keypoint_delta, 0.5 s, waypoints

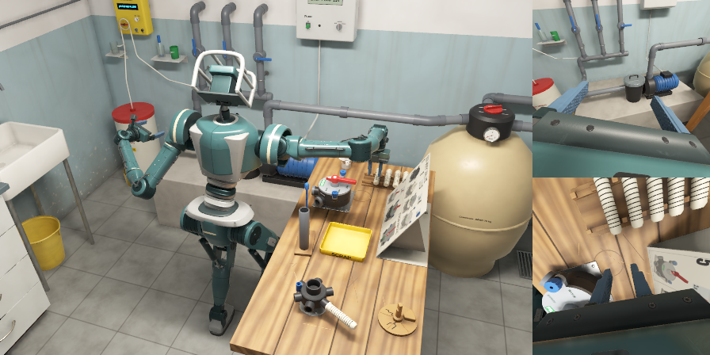R 447 1156 1756, -1 100 -2, 92 0 -39, 33. L -610 1034 2049, 50 20 84, 79 28 -54, 110. Base. Camera 2058, -2 55 83, 100 4 0

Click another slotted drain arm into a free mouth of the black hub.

R500499499500501501500501501 L500500500 B525496525
